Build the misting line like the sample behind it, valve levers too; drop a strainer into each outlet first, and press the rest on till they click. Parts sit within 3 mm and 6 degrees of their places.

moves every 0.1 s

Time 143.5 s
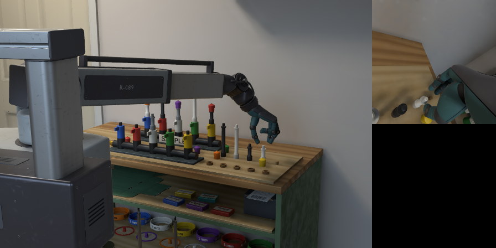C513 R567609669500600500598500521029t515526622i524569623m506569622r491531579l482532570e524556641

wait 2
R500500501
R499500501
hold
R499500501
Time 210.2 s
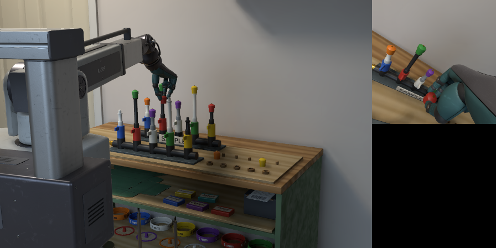C513 R478576710501600501564499577016t516532621i523562623m505562622r492528565l483531556e456529664

R532485461500492500500
R531489459499492500500
R529493457499492500500
R527498456500492500500
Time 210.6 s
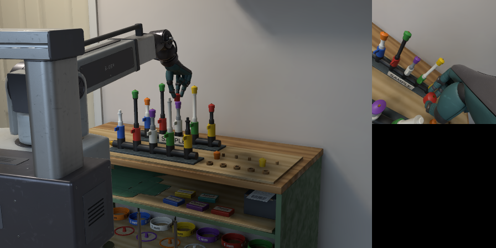C513 R491572692501600501554499584016t516532621i523563623m504562622r492528565l483531556e469525646

R525507456500493500500
R523515460499494500500
R515522472499496500500
R508523486500498500500t502529487m501485493
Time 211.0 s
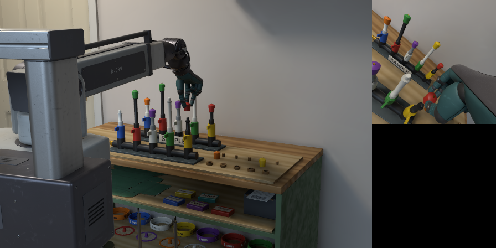C513 R500579677501600501547499588016t516532621i523563623m504562622r492528565l483531557e477530630

R503516495
hold
hold
hold
hold
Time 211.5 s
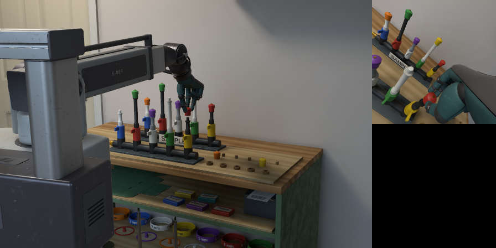C513 R500582676501600501547499588016t515531622i523562623m506563622r492528565l483531556e478533628

hold
R500500501
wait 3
R500503501
R500505501500500499500
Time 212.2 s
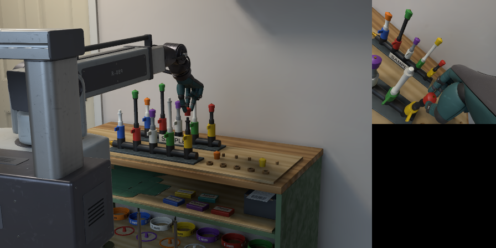C513 R500582677501600501547499588016t515531622i523562623m506563622r492528565l483531557e478534628

R500508500
R501510500
R501512500
R501512501
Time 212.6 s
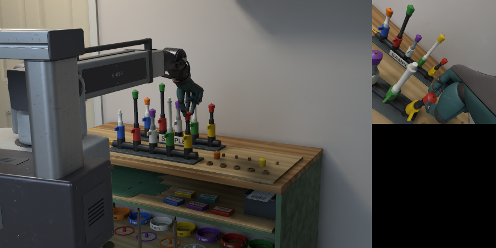C513 R500586676502600501547499588016t515531622i523562623m506563622r492528565l483531557e477537628

R500511501
R500514500
R501514500t504530485i498484495
R501513501
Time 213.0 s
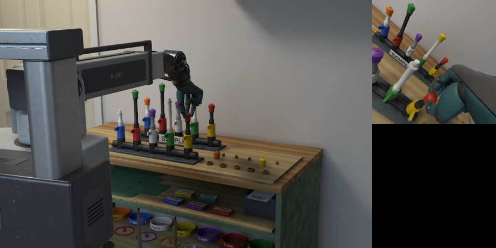C513 R500587676502600502547498588016t515532621i523562622m506562622r492528565l483531557e477538628

hold
hold
R500507501t503523491i498488497m500489496
R500503501t501508498i500496499m500496499r500500499l500500501
R500500501t500499500i500501500m500501500r500500501l500500501
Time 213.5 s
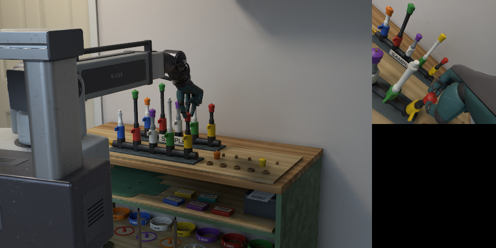C513 R500587677502600501547498588017t515531621i523562623m506563622r492528565l483531557e477538629

R500498500r499500500l501500500
R500498500i499501500m500501500r500500499l501500500
R500496500t500500499i500501500m500501500r500500499
R501493501t500498500i500503500m500502500
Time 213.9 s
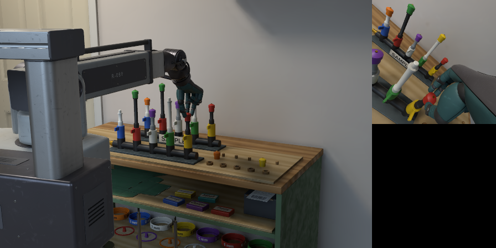C513 R500586676502600501547499588021t515529621i523564623m506565622r492528565l484531556e477537628

R501490501t500493500i500508500m500507500r500500503l500499503
R501486500t500493501i500508500m500508500r499501506l499500508
R503484500m501506500
R513491497l499503507
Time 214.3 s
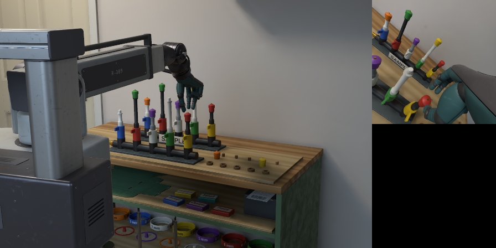C513 R500580676502600501547498588035t515522621i523572623m506573622r492529571l483530562e477532628

R525501493i500501500r500501503l500502507
R536511490r500501503
R542518489r500501503l500500504
R544522488r500501503l500501503
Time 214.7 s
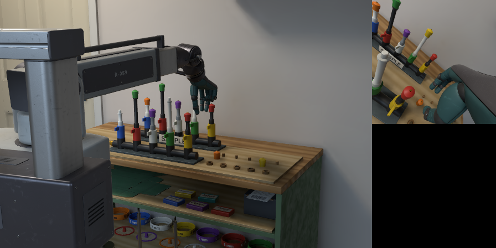C513 R514584673501600501547499588037t515521622i523573623m507573622r492531576l482532568e489535626

R544523488500500500500
R543525488
R543525488
R542525488
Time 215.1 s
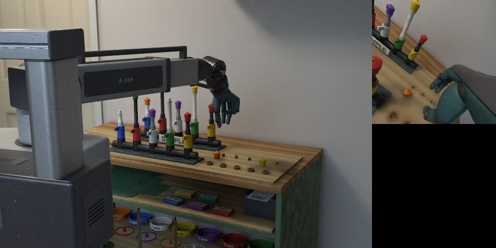C513 R533594668501600501547499588037t515521622i523573623m507573622r492531578l482533570e506544623

R541526489
R541526489
R541527489499500500500
R540528489
